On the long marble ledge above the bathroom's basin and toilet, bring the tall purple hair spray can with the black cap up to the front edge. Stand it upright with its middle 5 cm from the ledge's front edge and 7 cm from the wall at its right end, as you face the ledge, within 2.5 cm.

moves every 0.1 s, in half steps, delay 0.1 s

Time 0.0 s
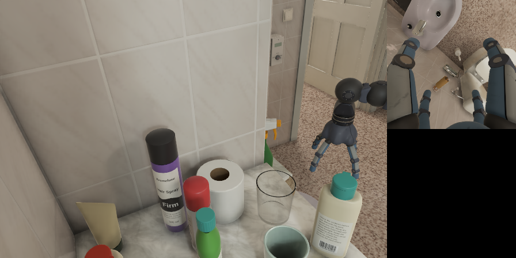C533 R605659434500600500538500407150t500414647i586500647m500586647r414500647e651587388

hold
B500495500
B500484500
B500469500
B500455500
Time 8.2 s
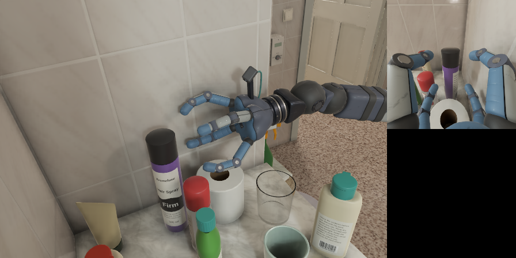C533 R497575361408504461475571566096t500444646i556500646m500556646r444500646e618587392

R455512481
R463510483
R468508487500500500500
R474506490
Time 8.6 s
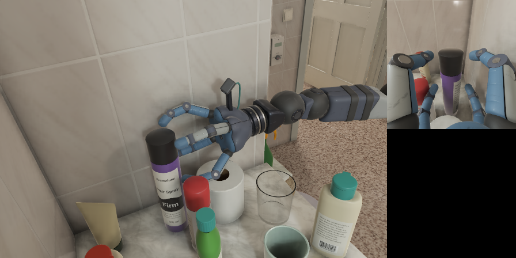C533 R487578357409503459473570566096t500444646i556500646m500556646r444500646e610580390

R480504489
hold
R498502498
hold
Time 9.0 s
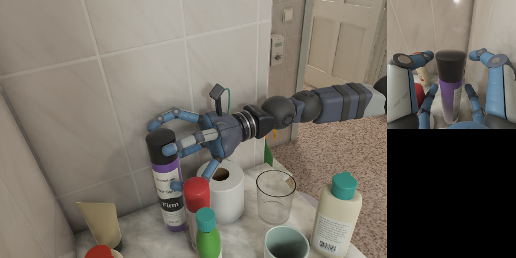C533 R483579355409503459473570566096t500444646i556500646m500556646r444500646e606577389

hold
Rt500502500i498500500m500498500r502500500
Rt500505500i495500500m500495500r505500500
Rt500505500r505500500
Rt500505500i495500500m500495500r505500500
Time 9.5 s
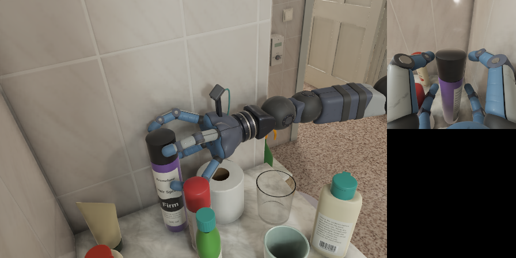C533 R483579355409504459473570566090t500447646i553500646m500553646r447500646e606577389

Rt500505500i495500500m500495500r505500500
Rt500505500i495500500m500495500r505500500
Rt500505500i495500500m500495500r505500500
Rt500505500i495500500m500495500r505500500
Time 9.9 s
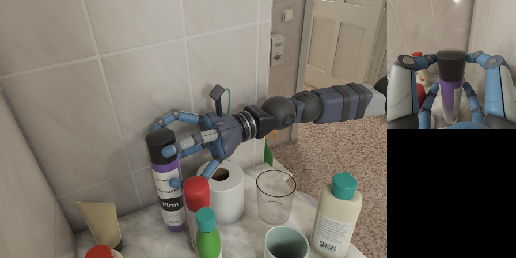C533 R483579355409504459473570566079t500453647i548500646m500548646r452500646e606577389

Rt500505500i500500501m500495500r499500500
Rt500501500i499500500m500499500r501500500
Rt500505499i492500499m500493499r508500499
Rt500509498i484499497m500487497r515500497
R500498502t500512497i482499496m500483496r518500496
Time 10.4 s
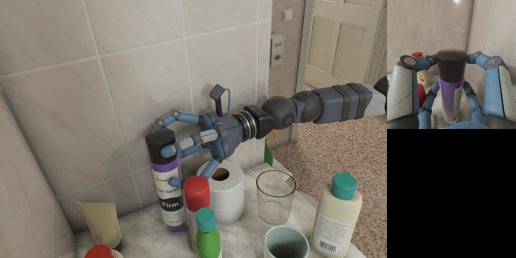C533 R483579355409504459473570566074t500455647i546501647m500545646r454500646e606577389

R500488502m499485497r516501497
R500476500m498486497r515502497
R498460500t500508498i485496496m497486497r514504497
R498448500
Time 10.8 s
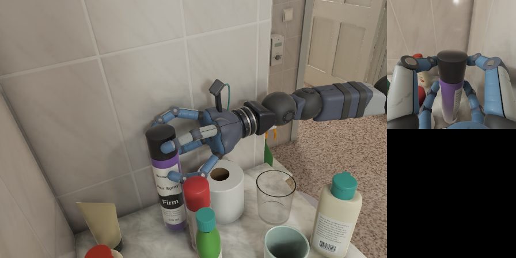C533 R483576355409504459474571566068t500458646i544503646m501543646r457498646e606577389

R498444500i485494497
R500454498
R500472500
Ri485493497m497486497r514505497
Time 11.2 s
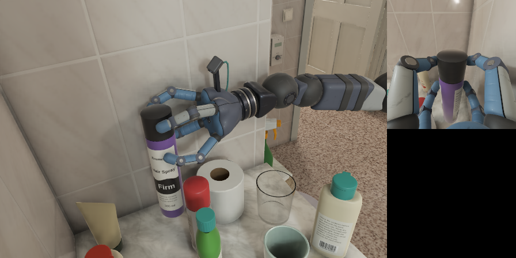C533 R483566355409504459473571566069t500458646i544502646m501543646r457498646e604576389

hold
hold
Rm496486497r514506497
R500488500
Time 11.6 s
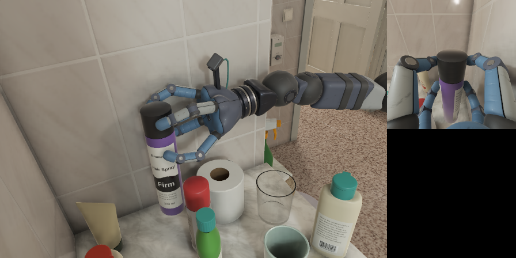C533 R483565355409504459473570566069t500458646i544502646m502543646r457499646e604576389

R504464501i485492496m495486497r514507497
R511440505500504500500
R530428511500510500500
R553432518500514500500
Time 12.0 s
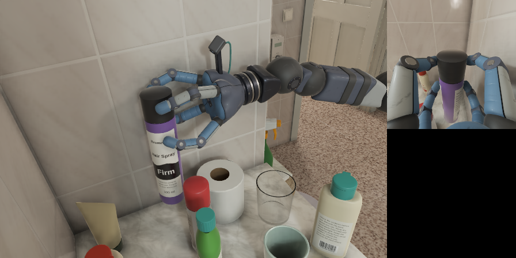C533 R485557356408504461475570566069t500458646i544502646m502543646r456499646e604575389

R576452528502518500500
R589472533502520500500
R597490535500520500500i485491497m494486497r514507497
R596498537500520500500
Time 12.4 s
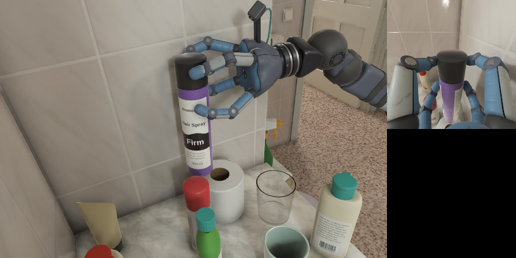C533 R502547363404504474484570570069t500458646i544502646m502543646r456499646e613583388

R595504540500516500500
R593510540500512500500
R589522541502510500500i485490496m493485497r514508497
R580538537502508500500
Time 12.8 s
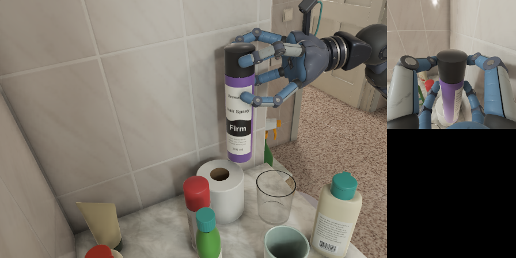C533 R522549371401504484492570571069t500458646i544502646m502543646r456499646e629592387

R563556531500506500500
R545568521
R526570512
R513568505m492486496r514509496
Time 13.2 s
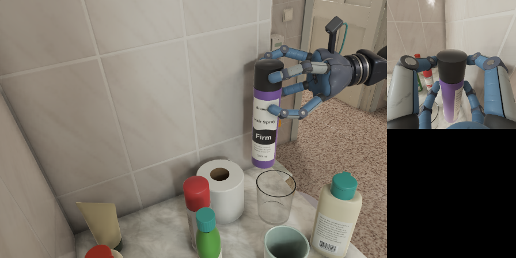C533 R535561377401505488494570571069t500458646i544501646m502543646r456500646e648598389

R504562501
R500554500500502500500
R498544500
R500534500
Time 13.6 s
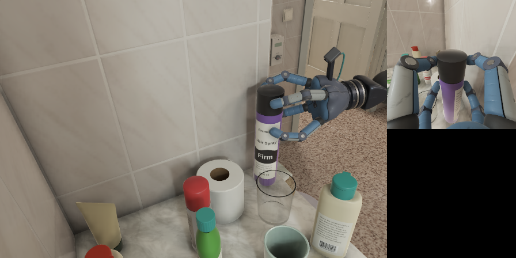C533 R536574377401504488495570572069t500458646i544501646m502543646r456500646e658600390

R500526500m491486496r514509497
R500518500
hold
hold
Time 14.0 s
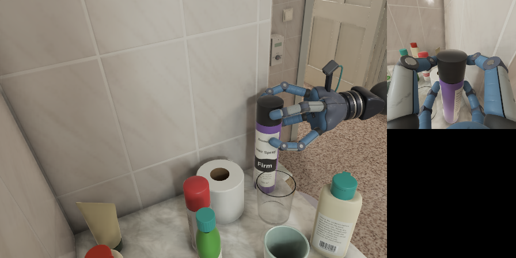C533 R536579377401504488495570571069t500458646i544501646m501543646r456500646e660600390

R500504500t500507499i487493497m493488497r512507497
Rt500503499i495497499m497495499r505503499
Rt500500499i500501500m500501500r499500500
R500502500t500499500i501500500
Rm499501500r499501500
Rt500499500i500499500m499501500r498501500
Rt500498500i501499500m498503500r497501500
Rt500494500i506499500m498507500r493502500
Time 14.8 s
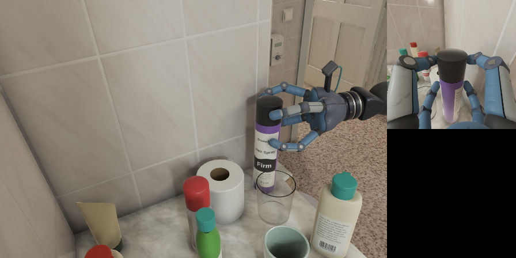C533 R536579377401504488495570572073t500456646i546502646m503544646r455498646e660600390

Rt500489501i510498500m497512501r488502501
Rt500487501i512499500m499512501r488501501
Rt500490500i510499500m499510500r491500500
Ri506500500
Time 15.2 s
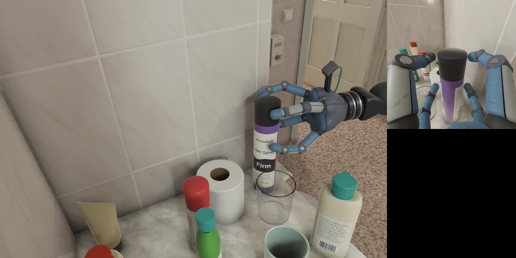C533 R536579377401505488495570572093t500445647i555500647m500554647r445500647e660600390

Rt500498500i502500500
Rm500501500r499500500
R502500500
R512500501
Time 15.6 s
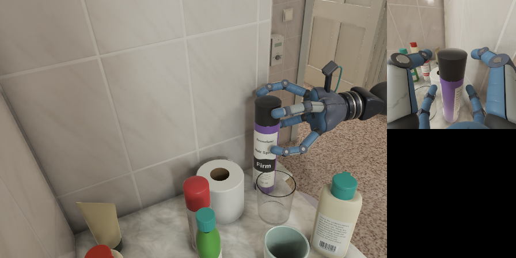C533 R536579377401505488495570572104t500440646i560500647m500560646r440500646e660600390

R528500502
R544500506
R554500508
R556500507
